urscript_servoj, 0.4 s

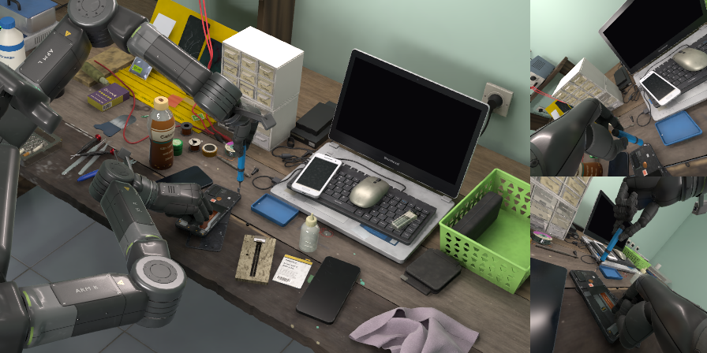R joints 89 -19 -94 87 14 -102 101, 486 225 19, 42 7 -91, 91 -2 42, 0, tips 21 44 80, 17 48 125, 6 44 75, -10 40 66, -22 39 60. L joints -37 140 52 99 80 -88 104, 583 310 139, -2 6 -100, -59 -81 -4, 3, tips 16 -33 124, 16 -58 126, 7 -45 62, -10 -43 56, -22 -42 51. Torso joints 130. Camera 329 -1141 1264, 16 76 -63, 99 -15 7
servoj([1.5569, -0.3258, -1.6362, 1.5207, 0.2489, -1.7758, 1.7572]) # right
rq_move(255) # right
set_thumb([0.021, 0.044, 0.080]) # right
set_index([0.017, 0.048, 0.125]) # right
set_middle([0.006, 0.044, 0.075]) # right
set_ring([-0.010, 0.040, 0.066]) # right
set_little([-0.022, 0.039, 0.060]) # right
servoj([-0.6373, 2.4472, 0.9136, 1.7237, 1.3907, -1.5415, 1.8168]) # left
rq_move(247) # left
set_thumb([0.016, -0.033, 0.124]) # left
set_index([0.016, -0.058, 0.126]) # left
set_middle([0.007, -0.045, 0.062]) # left
set_ring([-0.010, -0.043, 0.056]) # left
set_little([-0.022, -0.042, 0.051]) # left
set_torso([0.130])

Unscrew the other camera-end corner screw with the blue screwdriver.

servoj([1.5569, -0.3273, -1.6365, 1.5203, 0.2486, -1.7766, 1.7573]) # right
servoj([-0.7538, 2.5556, 0.9981, 1.5272, 1.4992, -1.8074, 2.1186]) # left
rq_move(255) # left
set_thumb([0.018, -0.047, 0.120]) # left
set_index([0.018, -0.044, 0.120]) # left
set_middle([0.006, -0.045, 0.063]) # left
set_ring([-0.011, -0.044, 0.055]) # left
